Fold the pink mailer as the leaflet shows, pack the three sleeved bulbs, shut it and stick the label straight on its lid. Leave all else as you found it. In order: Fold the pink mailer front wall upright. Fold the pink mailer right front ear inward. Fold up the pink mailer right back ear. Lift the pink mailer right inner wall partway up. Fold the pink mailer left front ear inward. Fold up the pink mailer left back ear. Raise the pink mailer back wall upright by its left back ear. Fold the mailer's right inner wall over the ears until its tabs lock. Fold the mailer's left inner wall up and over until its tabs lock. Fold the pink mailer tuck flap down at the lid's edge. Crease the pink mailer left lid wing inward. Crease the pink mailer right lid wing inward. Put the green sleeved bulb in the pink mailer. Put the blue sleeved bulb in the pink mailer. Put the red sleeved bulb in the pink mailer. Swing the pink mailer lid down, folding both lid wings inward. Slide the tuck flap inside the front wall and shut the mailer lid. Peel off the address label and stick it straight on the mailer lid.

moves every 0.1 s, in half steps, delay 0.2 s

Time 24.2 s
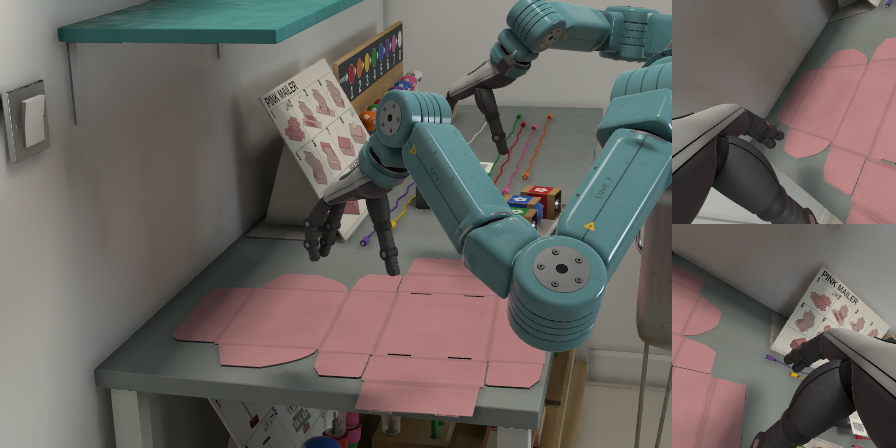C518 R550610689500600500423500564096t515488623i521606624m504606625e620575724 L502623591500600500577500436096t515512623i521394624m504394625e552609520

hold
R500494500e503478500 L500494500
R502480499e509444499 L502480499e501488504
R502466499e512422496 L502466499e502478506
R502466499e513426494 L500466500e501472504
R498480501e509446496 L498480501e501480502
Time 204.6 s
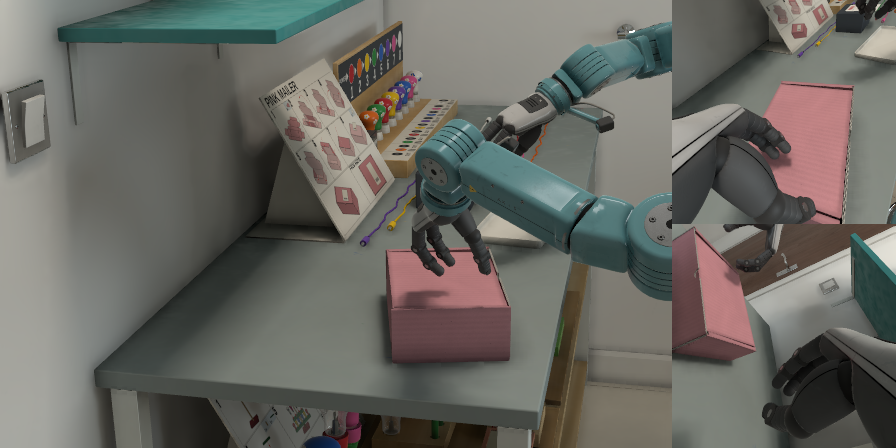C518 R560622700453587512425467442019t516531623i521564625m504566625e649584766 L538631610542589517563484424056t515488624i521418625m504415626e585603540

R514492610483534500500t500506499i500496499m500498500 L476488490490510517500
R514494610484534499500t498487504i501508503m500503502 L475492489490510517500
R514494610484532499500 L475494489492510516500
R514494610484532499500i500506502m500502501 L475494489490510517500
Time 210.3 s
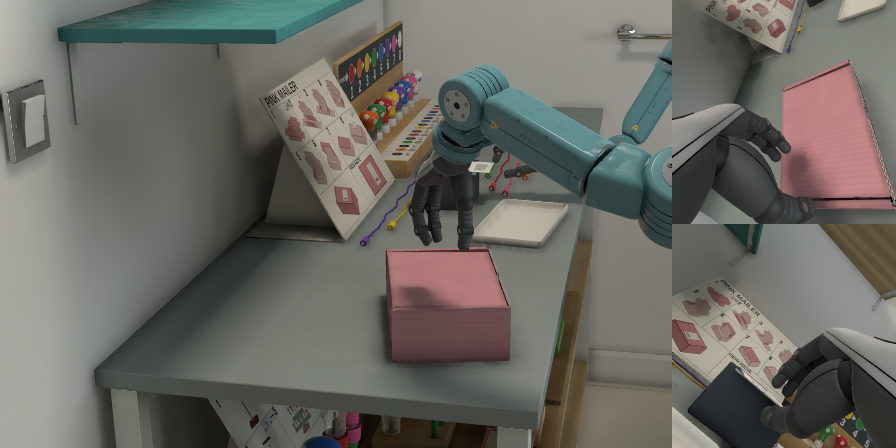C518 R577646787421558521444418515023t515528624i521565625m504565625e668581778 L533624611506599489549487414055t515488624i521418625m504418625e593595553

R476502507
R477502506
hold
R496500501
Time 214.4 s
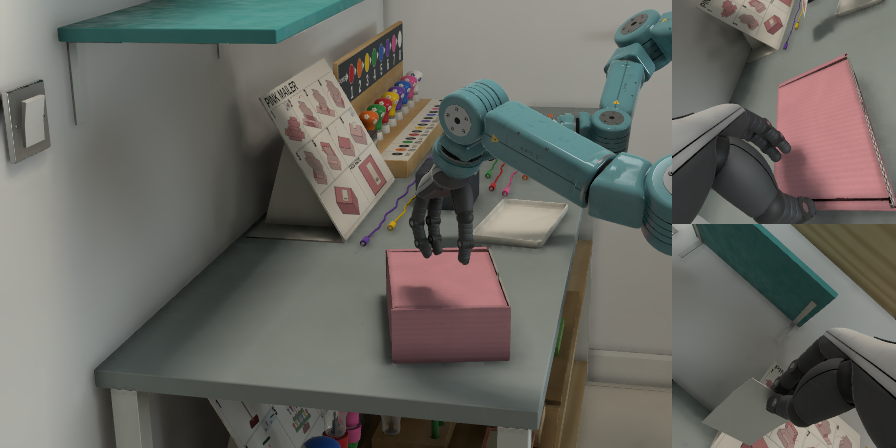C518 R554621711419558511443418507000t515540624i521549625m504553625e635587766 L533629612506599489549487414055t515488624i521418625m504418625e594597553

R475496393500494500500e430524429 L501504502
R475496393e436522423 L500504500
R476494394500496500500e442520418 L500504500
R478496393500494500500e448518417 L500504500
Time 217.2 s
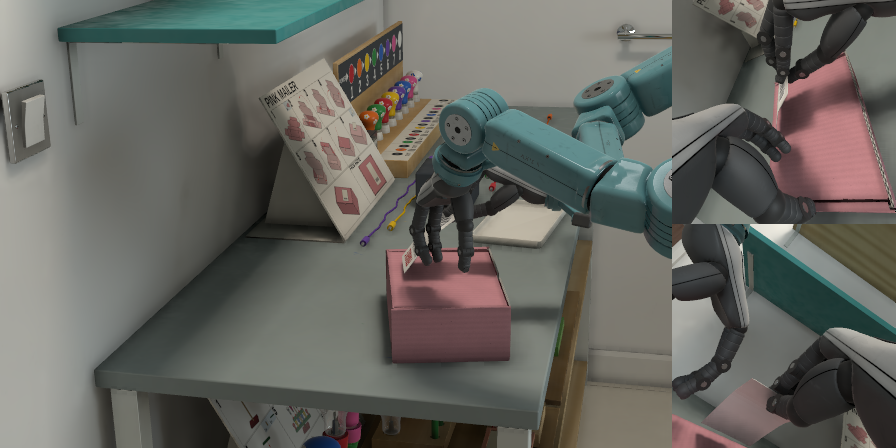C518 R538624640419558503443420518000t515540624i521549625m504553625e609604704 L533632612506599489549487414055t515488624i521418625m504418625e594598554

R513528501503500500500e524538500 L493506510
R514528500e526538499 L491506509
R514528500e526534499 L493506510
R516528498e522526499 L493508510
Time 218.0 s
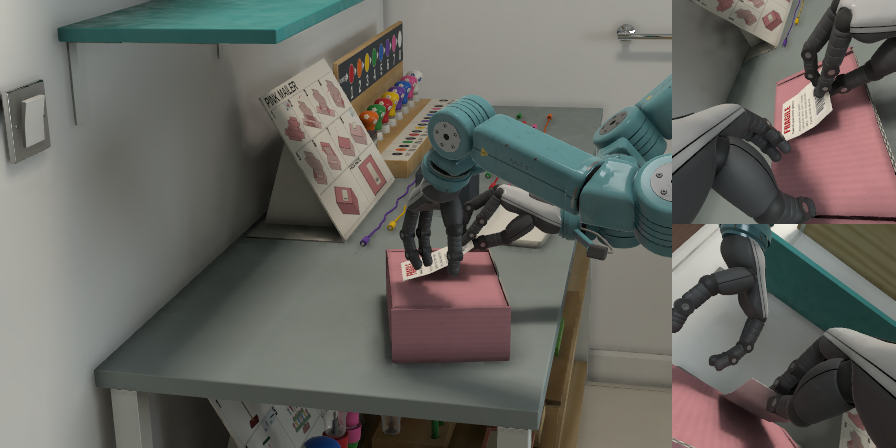C518 R544636640419558504443419517000t515540624i521549625m504553625e617617704 L529635616507599489549487414055t515488624i521418625m504418625e592599559

R512526499 L495506511
R507518500t504515495i499494497m500495498 L497506524
L497506541
R500500500 L499508554
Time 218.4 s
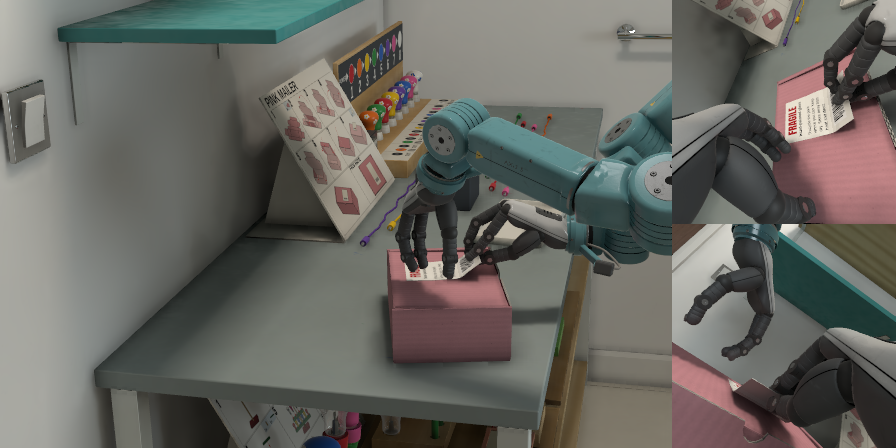C518 R546641640419558504443419516000t515540624i521549625m504553625e620619703 L528636619507599489549487414055t515488624i521418625m504418625e591599562

L501510556
L502514548
L502520538
L502526523
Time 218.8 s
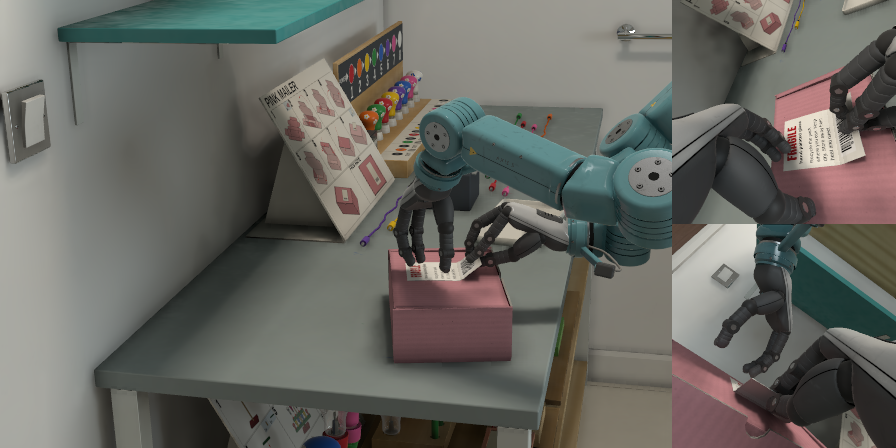C518 R546641640419558504443419516000t515540624i521549625m504553625e620619703 L528638630507599489549487414055t515488624i521418625m504418625e589600569

L500528510
L500528500
L500528497
L502530496
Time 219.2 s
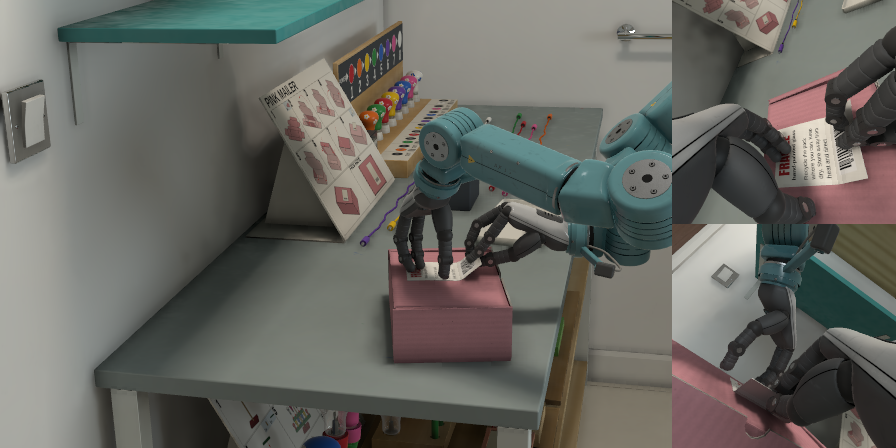C518 R546641640419558504443419516000t515540624i521549625m504553625e620619703 L528642634506599490549489414053t515488624i521420625m504419625e590601572

hold
Li499495501m499496501
hold
Rt502512495i500496498m501497498 Li499494502m499495502
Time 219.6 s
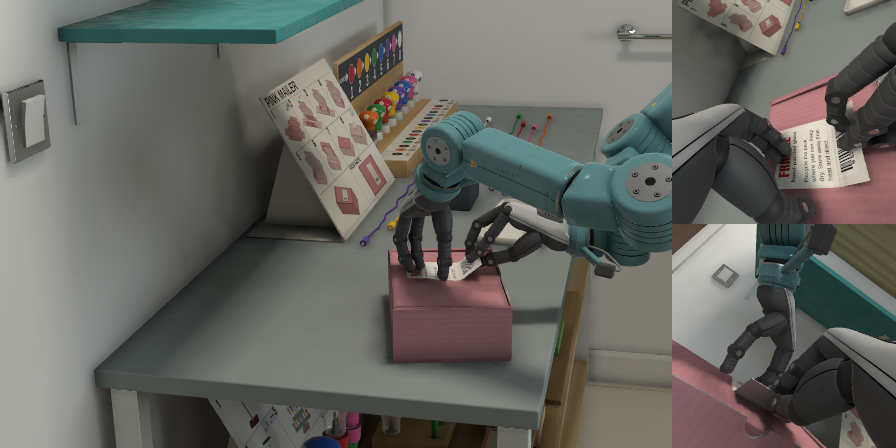C518 R546641640419558504443419516000t515540624i521549625m504553625e620619703 L528642634505600492549491413052t515488624i521422624m504421624e590602572

R497498500t501504499i500499500m500499500 Li500493502
R497494500t500499500i500501500m500501500 Li500492502m500494502
R497492500t500499500i500501500 Li500491501
R496492501t500499500i500502501m500502500 Li500490501m500494501
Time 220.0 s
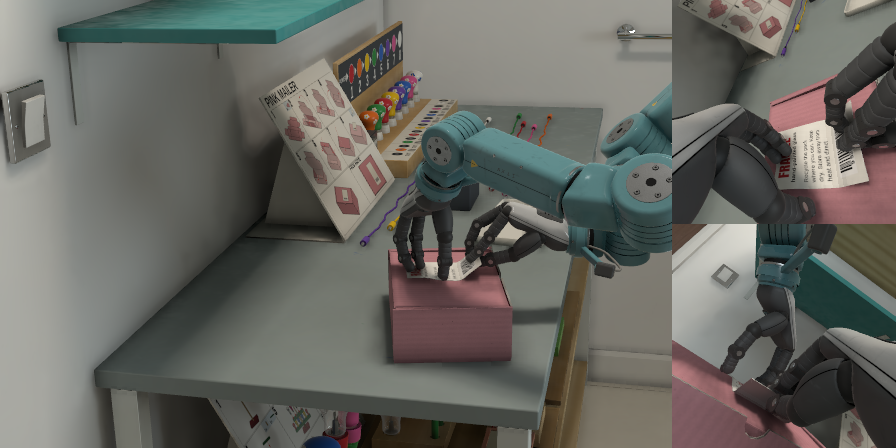C518 R546641640419558504443419516000t515538624i521549625m504553625e619619703 L528642634505600493549491413052t515488624i521422625m504420625e590602571

R496492501t501499499i500505501m500503500
R497492500t501496499i500510501m500506500 Li500489500m500494501
R500490500t501493499i500516501m500507500 L501530494i500488500
R504486499t501494499i500514501
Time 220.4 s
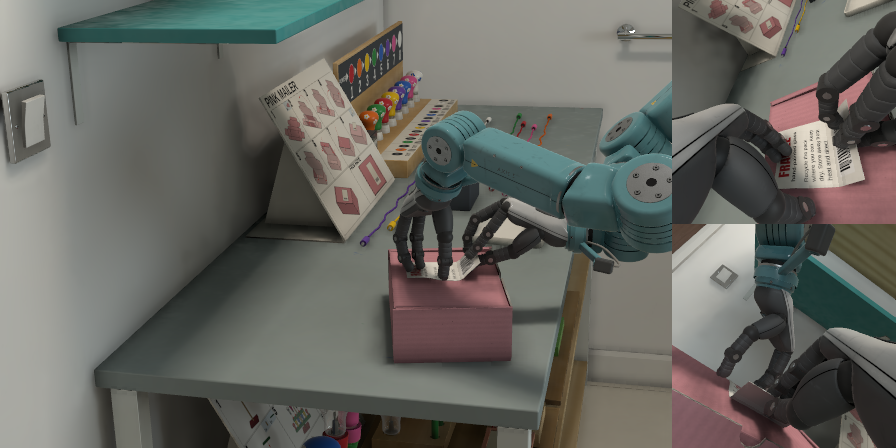C518 R545639640419558504443419517006t515533625i521552626m504557625e619618703 L528642634505600493549491413053t515488624i521422626m504418625e590602571

R508484497i500506499 Li500487500m500495501
R512482496i500500499
R524482495t501504498 Li499486500
R531482495t501506498 Li499485500
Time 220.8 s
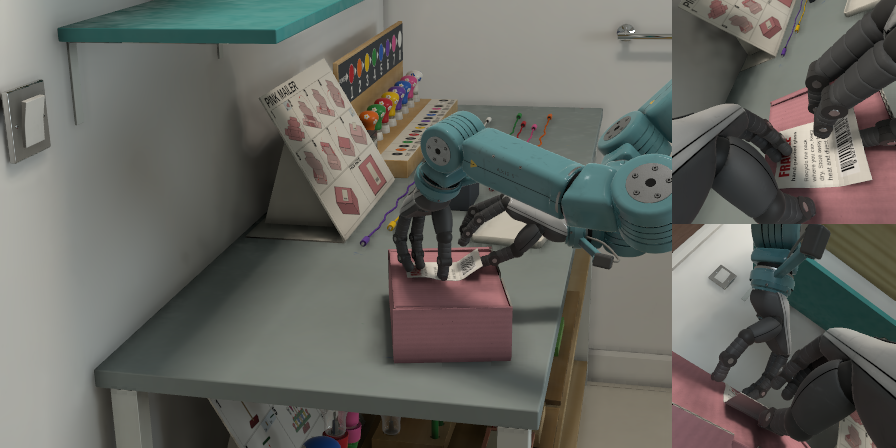C518 R546637641419558505444419517024t515523625i521563625m504562625e619618704 L528642634505600493549491413053t515488624i522421625m504418625e590602571

R534486496t501508498
R537486493t501510498 Lm500497501
R539486492t501511498 Li498488499
R535486495t501511498 Li497488499m500499500
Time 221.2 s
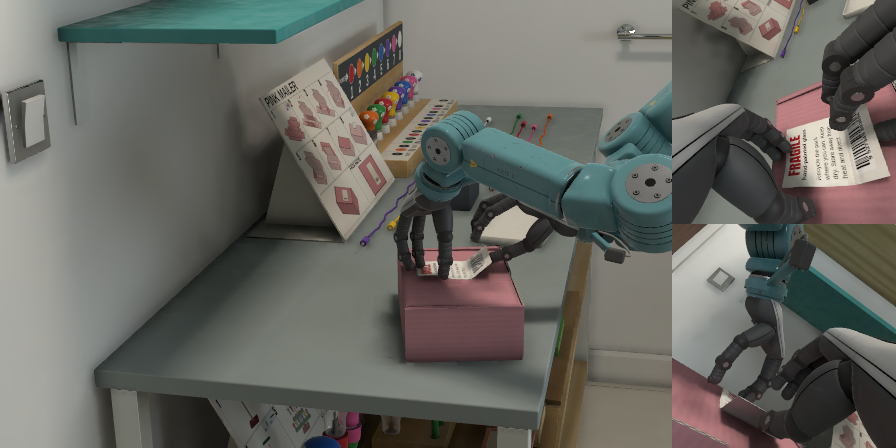C518 R551636641418558505444419516024t515523625i521562625m504562625e620619706 L528642635505600493548492413056t515488624i523418626m504416626e590602571

R517498500t500503500 Li498493499m499501500
R501502502t500500501 L500528493492500496500i498495500m499502501
L501528492i499498500m499503501
R496502501 Li499499500
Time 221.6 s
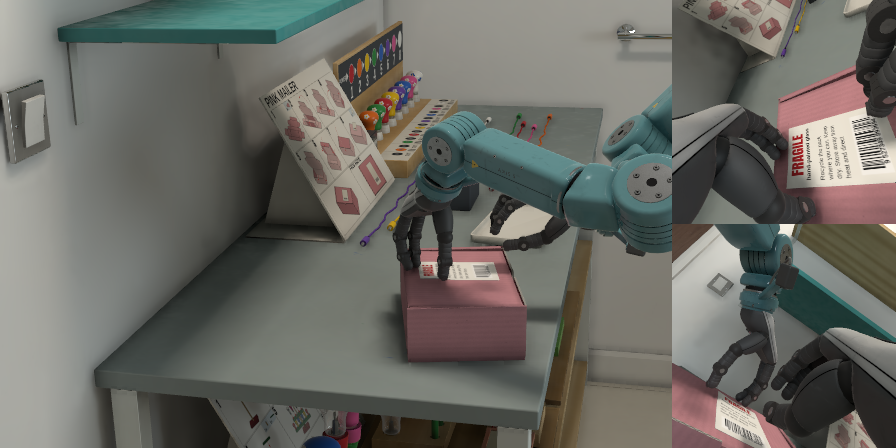C518 R556634640418558504443419517015t516532623i521562625m504562625e621620706 L528642635504600493548492413060t515488624i520411625m504415625e590602571

Li500500501m500503501
Li500501500m500504501
R496502498 Li500502500
R493504497 Li500503500m500504501
Li500504501
Li501505501
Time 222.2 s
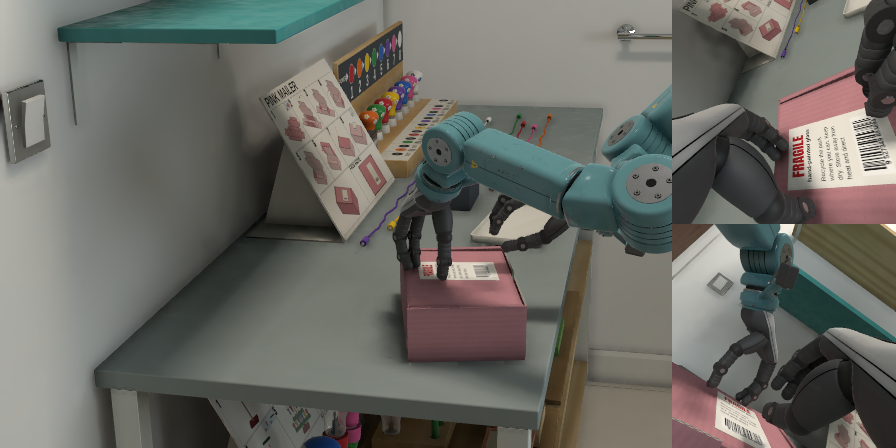C518 R556634640419558504443419517016t516532624i521562625m504562625e621620706 L528642635503600493548492413058t515488624i520413625m504417625e590602572

Li501505501
Li501506500m500504501
Rt500503500i500496500m500496500 L504522488i501507500
Ri500495500m500495500 L504504488i500508500m499503501
Rt500503500i500495500 L509492489
Rt499503500i500495500m500495500 L522486497i500505500
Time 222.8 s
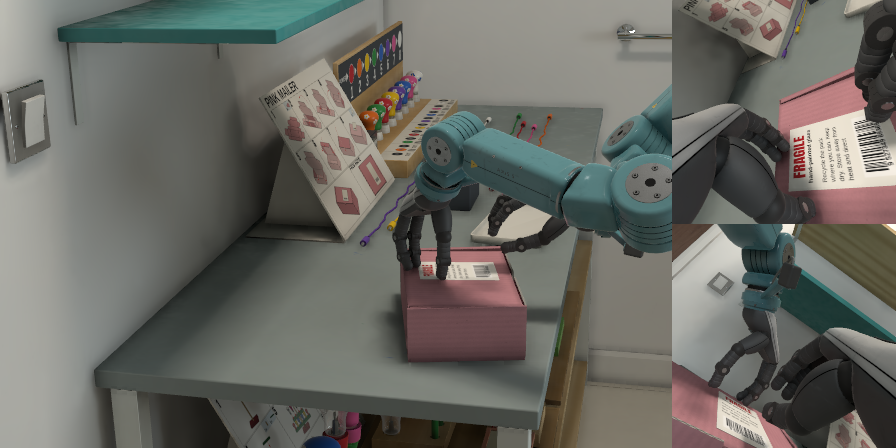C518 R556634640419558504443419517012t516533624i521560625m504560625e621621706 L528642635504600492548491413055t515488624i521417626m505419625e590602572

Rt499503500i500495500m500495500 L530488504i500501500m500499500
Rt500503500i500494500m500495500 L525506504i500498500m500498499
Rt500503501m500496500 L516522501i500497500
Rt500503500 L504530499
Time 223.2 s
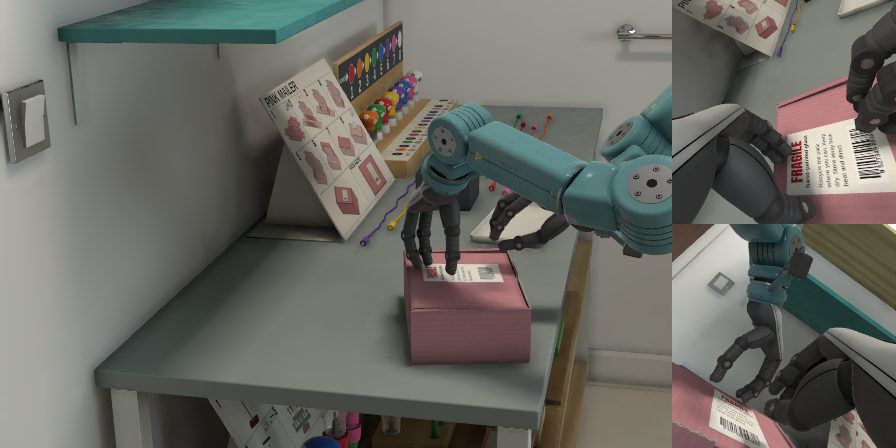C518 R555634640419558504443419517002t515537624i521554626m504554625e621620706 L533640634505599490548488413052t515488624i521422626m504420626e591603569

R498502501504496495500t500504500 L502528499i500498500m501498500
R492502503508490484500t500504499i500497499m501498500 L502528496i500496500
R480504507513484476500t502515495i499489496m501495498 L502528496
R466506507512484472500t503527487i498481491m501491495 Li501494500m500496501
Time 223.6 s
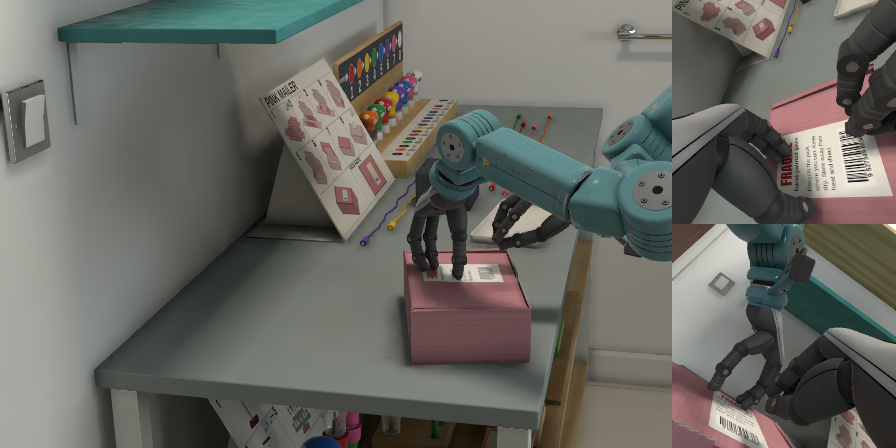C518 R556634640420560503441421514000t515540625i521551626m504550625e620619708 L533642635504600491549490413051t515488624i521422625m504421625e592604569

R450510506510488473500t503525488 Li501493501
R432516501504494475500t502516493i499488495m500496498e476472497 Li501492501m500495502
R432524501501498480500t502507497i499495497m500499499e479476488 Lm500494502
R456532500499500488500t500499500i499500500m499502501e492490489 Li501491501m500494502
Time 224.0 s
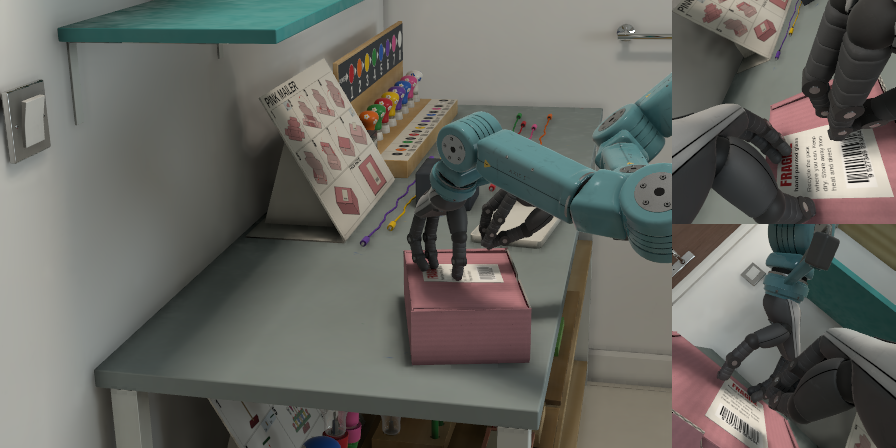C518 R548636641433574502426433501000t514544623i522549625m505548624e616614711 L533643635504600492549491413051t515488624i521422624m504421624e592604568

R483536500499500496500i499500500 Li501490501m500493502
R501532502t500500499
R514524500 Li500489501m500493502
R526516501t501503498i500496498m501499499 Lm500493502
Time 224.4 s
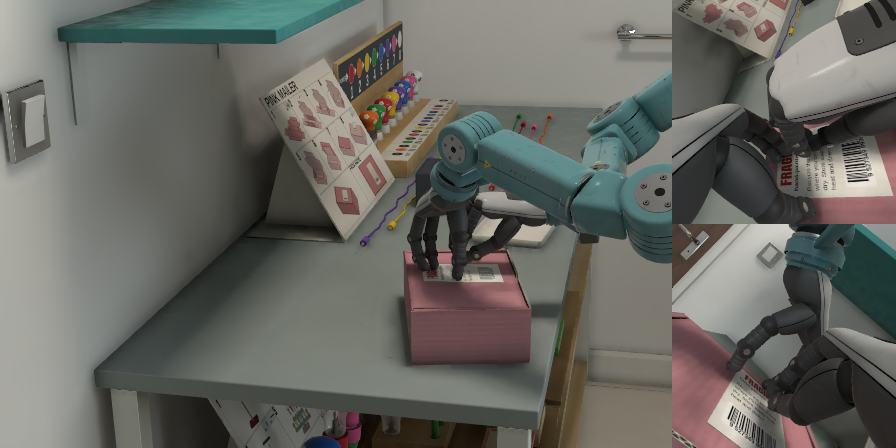C518 R541643641438579502421438501000t514542623i522551626m504550625e616614709 L533642634504600492549491413052t515488624i521421625m504420625e592604568

R533514501t502516493i499485493m501493496 Li500489501
R534512500t504527484i497477487m501488493 Li501488500m500493502
R530510501t505529482i494477487m501486492 L504526499m500492502
Rt503522488i494484492m500487494 L512520499i501487500
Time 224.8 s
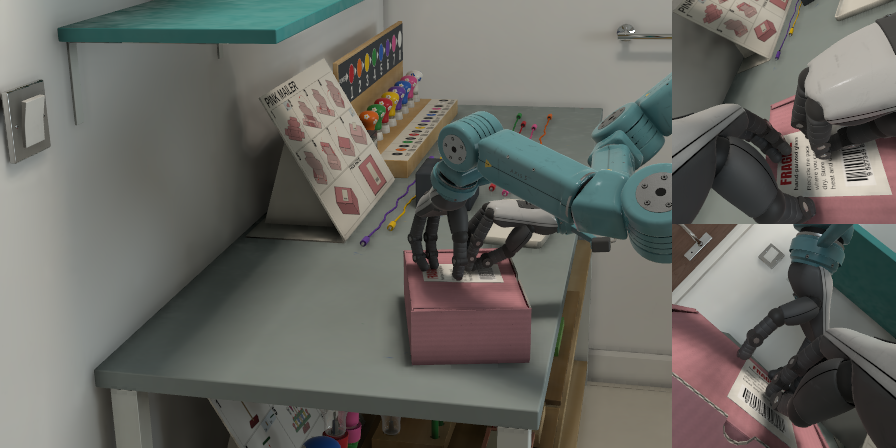C518 R547644640438578501422438501000t515548620i526546624m504550625e618617710 L533642634504600492549491413053t515488624i521421625m504419625e592604568

Rt503518491i497485493m498489495 L520516501
Rt504514493i498488494m500491496 L530516501m500494502
Rt504509496i499491496m502493497 L534518500i500497500
Rt504505499i499493497m502495498 L536518499i500501500m501498501
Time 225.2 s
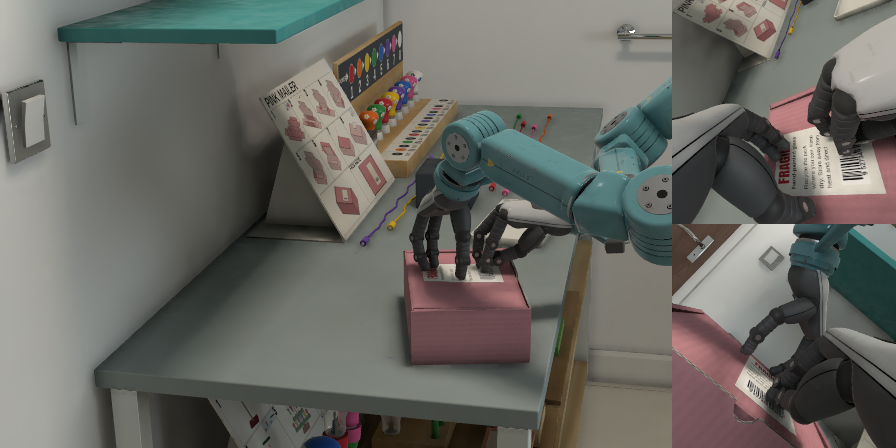C518 R550644640438578501422438501000t513550620i521546624m503550625e619618710 L536642634504600491549491413060t515488624i522410626m503415625e593605566

Rt502499500i499498499m501497499 L530518498i499508500m502500501
Rt501494502i499502501m500499500 L520518498i499509500m502501501
Rt501494501 Lm502502501
Rt500494501i501501500 Li500503500m502503501
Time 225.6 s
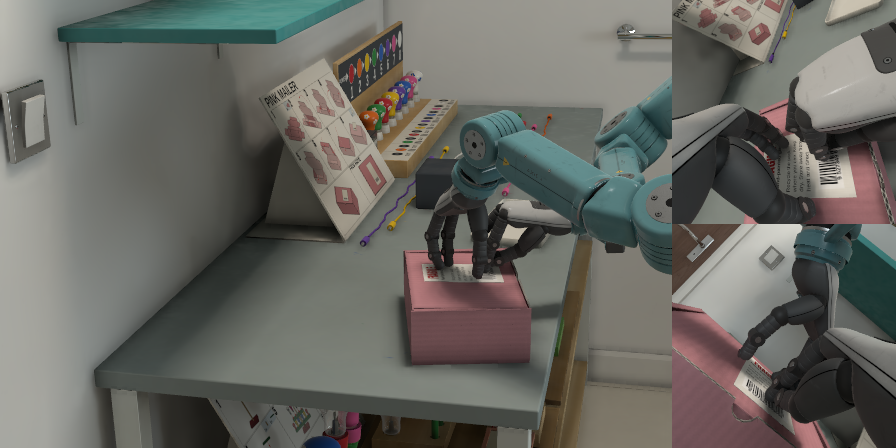C518 R550645640438578501422438501000t513549621i522547624m504550625e619618711 L541642634503600491549491413060t515488624i521413626m503413625e595607564

Rt500494501i501501500 L503516498m502504501
R500500503t500492502i502503501m499502501 L503508498t500506500i500495500m502498501
R500480503t499478504i503519505m498515504e489488505 L505490497t500512500i500489500m502490501
R500456503t499460504i503538505m498536504 L504466495i500489500m502488501
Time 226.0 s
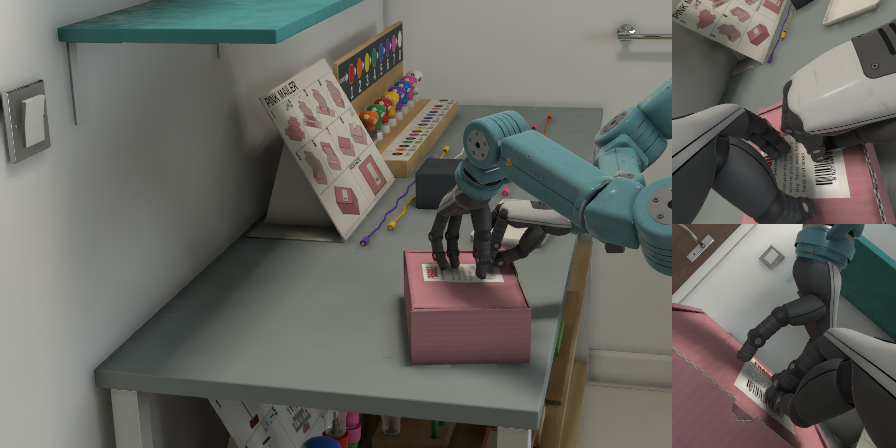C518 R550644640438578501422438501000t513547620i522546624m504550625e619618711 L542642635504600491549490413057t515488624i521418626m504414625e595607564

R501438504500498497500t500456501i503545501m499540500 L499444496t500507500m501491500
R500436517501494494500i501531498m502527497 L501438487500496500500m499499499
R497440544504488488500t501486499i497516497m501515497e484462560 L505444462504490502500m498502499e504476460
R493446569506482481500t501496500i496508498m501512498e488452587 L509454437506482505500
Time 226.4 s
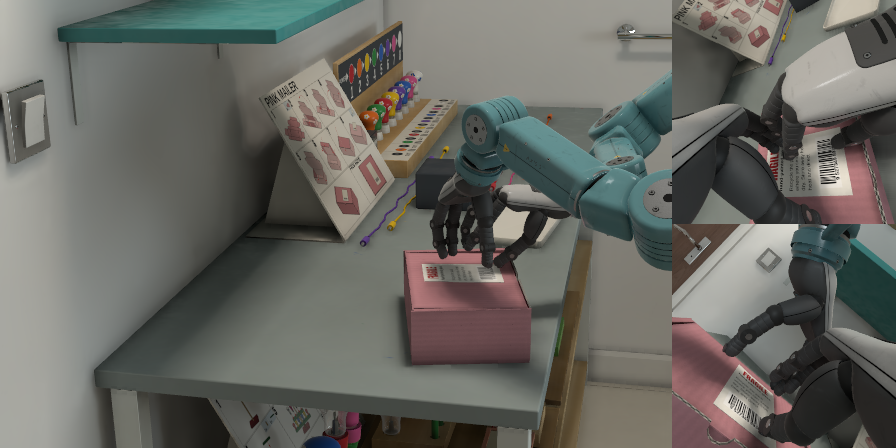C518 R550635641440580501420440500064t512506624i526585629m502584628e616614714 L542634633505599490549489413081t515500624i521405625m506403626e593603563

R494456581507478475500t502500500i496507497e497448600 L511460416507476507500
R496464581506476474500i498506497m501501499e506446599 L513466408509474509500i500503500m500501500
R496466581505476477500t501500500m500498500e513442594 L513468405510474510500
R496466581505476477500i500502498 L512468406510474510500
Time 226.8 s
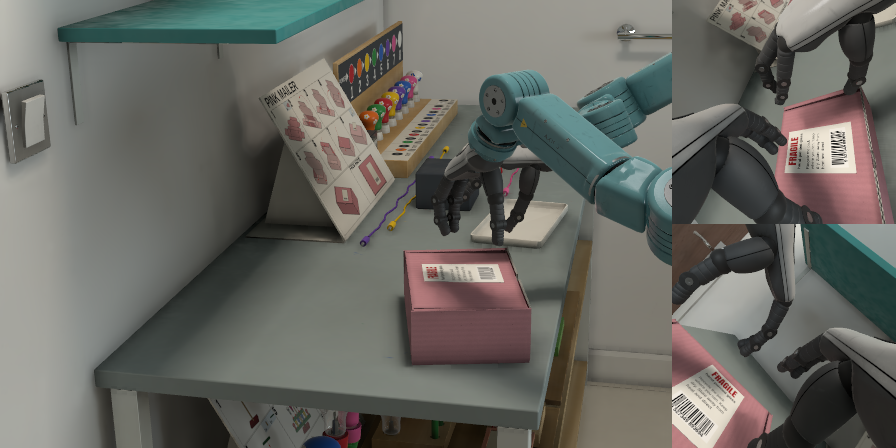C518 R550625655452588496413452486081t514499624i522592628m504597625e615603733 L544624620502600495561495421081t515501624i521405625m504405625e599600547

R498466580506476474500t501501501i499500499 L513468408510474507500
R498468580506476474500t501501501 L511468409510474507500
R497468578506476474500 L512470410509474509500
R496470574506476474500 L511474419509476509500
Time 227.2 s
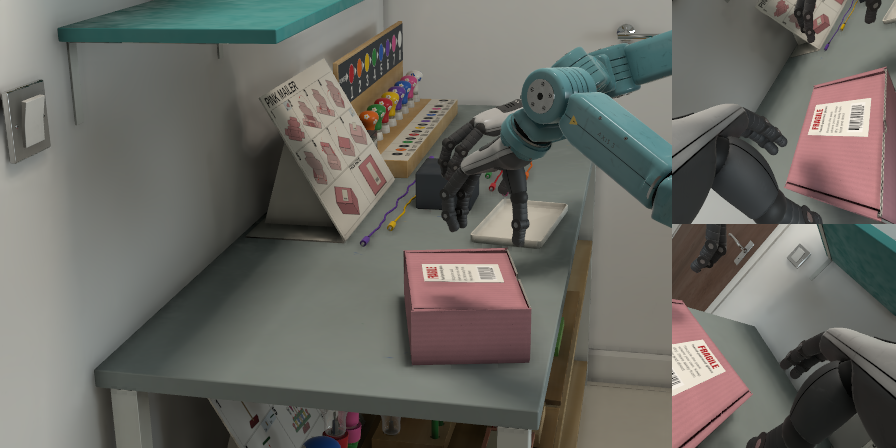C518 R550618672469595493411469468081t515499624i522595626m504595625e619590750 L546617600495600503575505434080t515501624i521406625m504406626e612596530

R497474561505480479500 L508478435506480505500
R498482546502486486500 L506486457505486504500
R499492523 L502494479
R501498504500498497500
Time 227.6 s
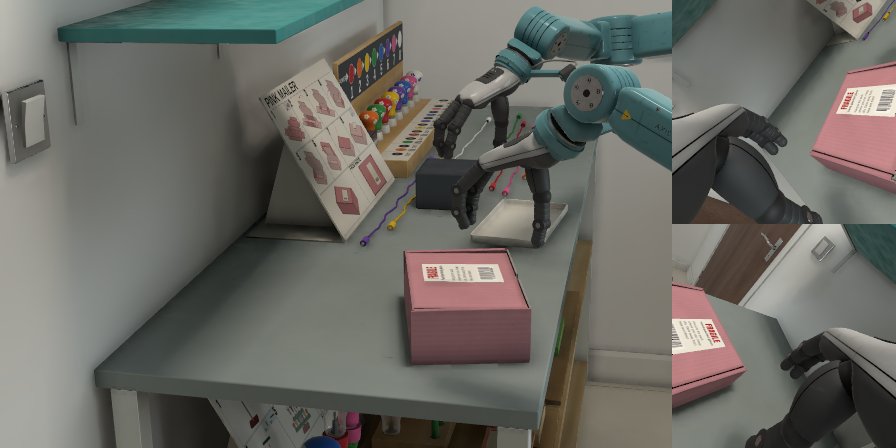C518 R550612686485599493413484454080t515499625i521595625m504595625e623581758 L548611585489599507584513448080t515501624i521406625m504406626e624588520

hold
hold
hold
hold
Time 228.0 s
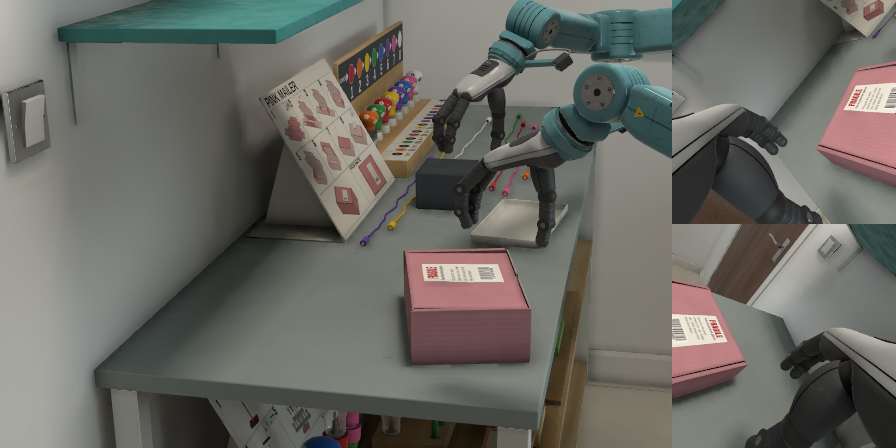C518 R550611688488599493413486452080t515499625i521595625m504595625e623580758 L548611583488599508585514449080t515501624i521406625m504406626e625587519

R503500500
R504500502
hold
hold
hold
